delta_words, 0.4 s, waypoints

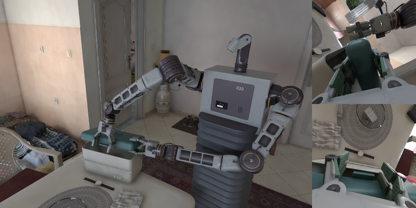R -284 674 1051, -24 95 -20, -91 -15 39, 88. L -113 676 1084, -94 0 33, 9 -97 25, 54. Camera 1612, 1 36 93, 100 -3 0

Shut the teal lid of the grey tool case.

R near 1 tipaway 1 close 40 L right 1 down 4 near 2 tipnear 1 tipleft 1 open 25
